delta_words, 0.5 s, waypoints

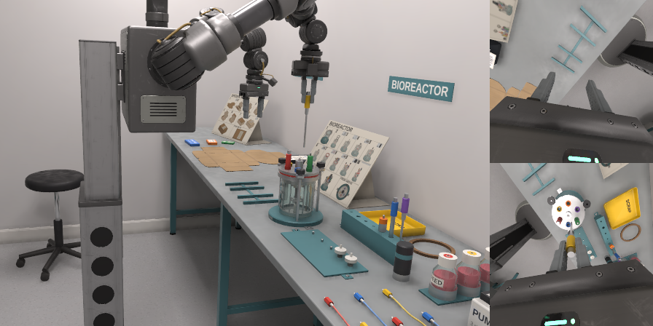R 208 146 1485, 0 100 -1, 100 0 4, 16. L 42 245 1784, 0 100 0, -76 0 -65, 60. Base. Camera 552, 1 24 97, 100 -5 0

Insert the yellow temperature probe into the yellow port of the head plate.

R left 40 down 50 away 40 ccw 5 close 8 L right 0 B500500500
